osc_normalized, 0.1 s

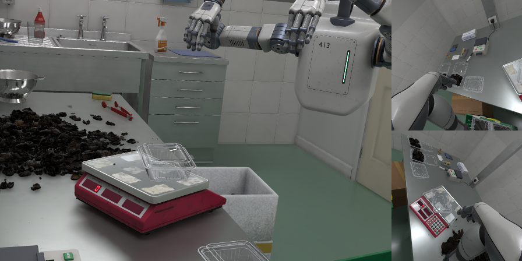R 300 -358 1240, 0 0 -100, 100 0 0, 96, tips 15 -12 123, 21 106 124, 4 106 125, -13 107 122, -28 104 102. L 531 -10 1305, 0 0 -100, -100 0 0, 96, tips 15 12 123, 21 -106 124, 4 -106 125, -13 -107 122, -28 -104 102. Camera 1879 355 1434, -88 -40 -26, -44 89 10

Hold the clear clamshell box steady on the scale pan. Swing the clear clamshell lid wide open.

[0.000, 0.000, 0.000, 0.000, 0.000, 0.000, -1.00, 0.022, 0.013, 0.003, 0.000, 0.009, -0.003, 0.000, 0.000, 0.000, 0.000, 0.000, 0.000, 0.000, 0.000, 0.000, 0.000, 0.000, 0.000, 0.000, 0.000, 0.000, -1.00, 0.000, 0.000, 0.000, 0.000, 0.000, 0.000, 0.000, 0.000, 0.000, 0.000, 0.000, 0.000, 0.000, 0.000, 0.000]
